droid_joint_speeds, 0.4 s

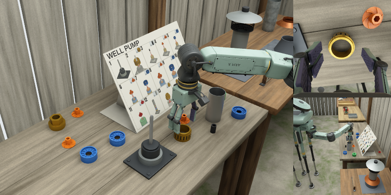R joints 36 100 -82 92 -80 97 -123, 754 100 63, 0 0 -100, 0 -100 0, 78. Torso joints 572. Base. Camera 184 761 740, 63 -54 -56, -65 -76 2

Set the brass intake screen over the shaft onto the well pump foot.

[0.01, -0.07, -0.07, 0.05, -0.07, -0.07, 0.02, 0.59, 0.000, 0.000, 0.000, 0.000]
